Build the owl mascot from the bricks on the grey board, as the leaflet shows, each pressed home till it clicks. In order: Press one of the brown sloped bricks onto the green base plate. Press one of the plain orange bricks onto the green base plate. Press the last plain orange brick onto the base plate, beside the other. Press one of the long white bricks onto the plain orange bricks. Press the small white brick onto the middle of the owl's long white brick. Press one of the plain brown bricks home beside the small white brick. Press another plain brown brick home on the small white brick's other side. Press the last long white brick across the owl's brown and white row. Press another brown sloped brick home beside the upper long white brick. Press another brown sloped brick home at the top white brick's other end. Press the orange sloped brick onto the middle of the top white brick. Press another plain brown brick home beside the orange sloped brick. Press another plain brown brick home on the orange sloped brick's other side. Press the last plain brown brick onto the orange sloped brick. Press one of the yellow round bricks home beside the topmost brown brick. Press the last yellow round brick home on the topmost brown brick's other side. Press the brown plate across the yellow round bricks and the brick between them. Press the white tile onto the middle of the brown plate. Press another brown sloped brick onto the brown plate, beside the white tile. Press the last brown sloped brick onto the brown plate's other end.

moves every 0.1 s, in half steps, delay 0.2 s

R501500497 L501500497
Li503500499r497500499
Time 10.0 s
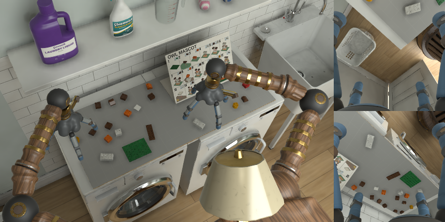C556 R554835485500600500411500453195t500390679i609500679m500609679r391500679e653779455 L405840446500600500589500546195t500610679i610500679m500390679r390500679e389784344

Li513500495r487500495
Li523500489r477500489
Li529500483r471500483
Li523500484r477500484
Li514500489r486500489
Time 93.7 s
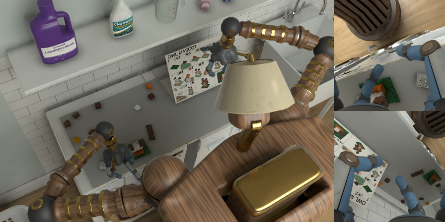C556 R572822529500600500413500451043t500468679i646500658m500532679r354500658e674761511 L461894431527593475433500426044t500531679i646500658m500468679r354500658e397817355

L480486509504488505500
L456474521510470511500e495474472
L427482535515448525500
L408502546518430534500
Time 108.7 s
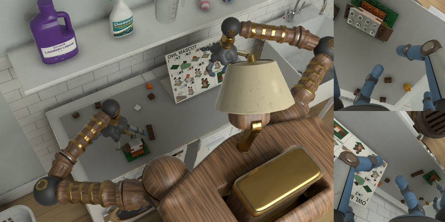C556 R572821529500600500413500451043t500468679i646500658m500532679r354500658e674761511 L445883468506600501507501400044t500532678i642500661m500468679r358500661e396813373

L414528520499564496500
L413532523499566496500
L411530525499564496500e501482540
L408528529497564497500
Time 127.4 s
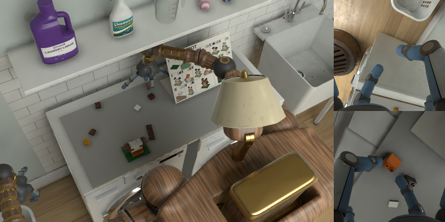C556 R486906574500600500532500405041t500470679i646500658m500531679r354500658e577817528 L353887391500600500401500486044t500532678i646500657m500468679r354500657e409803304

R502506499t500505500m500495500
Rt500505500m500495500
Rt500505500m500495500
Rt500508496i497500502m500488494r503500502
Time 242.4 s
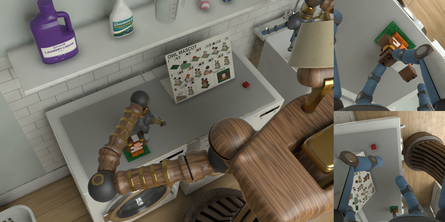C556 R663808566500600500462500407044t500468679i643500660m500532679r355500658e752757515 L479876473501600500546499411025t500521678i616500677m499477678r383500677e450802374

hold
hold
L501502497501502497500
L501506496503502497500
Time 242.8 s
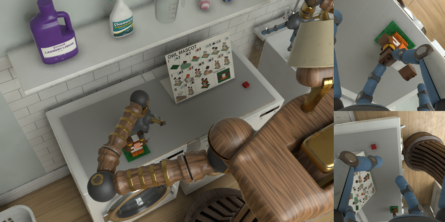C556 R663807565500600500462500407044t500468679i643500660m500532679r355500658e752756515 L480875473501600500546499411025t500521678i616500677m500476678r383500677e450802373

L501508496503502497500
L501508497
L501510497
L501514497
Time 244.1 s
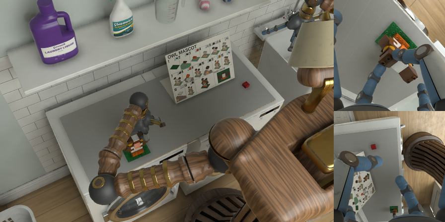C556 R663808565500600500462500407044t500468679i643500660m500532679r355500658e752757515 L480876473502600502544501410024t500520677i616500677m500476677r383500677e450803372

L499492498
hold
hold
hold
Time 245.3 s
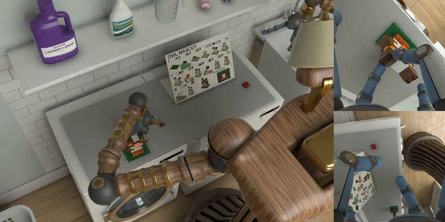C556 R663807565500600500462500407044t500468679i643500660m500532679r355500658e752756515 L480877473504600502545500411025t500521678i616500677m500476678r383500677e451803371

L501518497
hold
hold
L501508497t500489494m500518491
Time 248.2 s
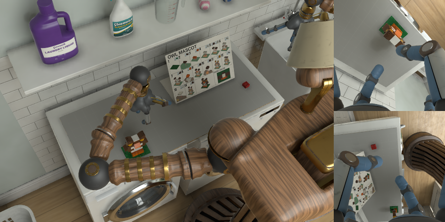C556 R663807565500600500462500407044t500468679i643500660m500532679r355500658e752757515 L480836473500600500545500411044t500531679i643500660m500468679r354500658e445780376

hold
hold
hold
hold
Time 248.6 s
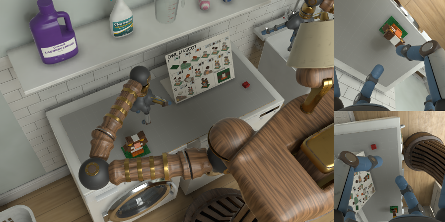C556 R663807565500600500462500407044t500468679i643500660m500532679r355500658e752757515 L480836473500600500545500411044t500531679i643500660m500468679r354500658e445780376

done
